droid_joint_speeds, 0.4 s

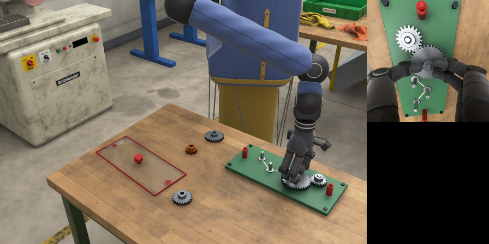R joints 110 2 -115 89 -67 15 -148, 780 156 920, 9 -2 -100, 82 -57 8, 21, tips 0 -23 158, 15 21 161, -15 20 160. Torso joints 638. Base. Camera 1773 -28 1754, -83 -15 -54, -15 99 -4

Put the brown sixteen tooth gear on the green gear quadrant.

[0.12, 0.19, 0.09, 0.30, 0.05, -0.18, 0.13, 0.74, 0.000, -0.021, 0.002, 0.000, 0.016, 0.000, 0.000, 0.022, 0.000, 0.000, 0.000, 0.000, 0.000]
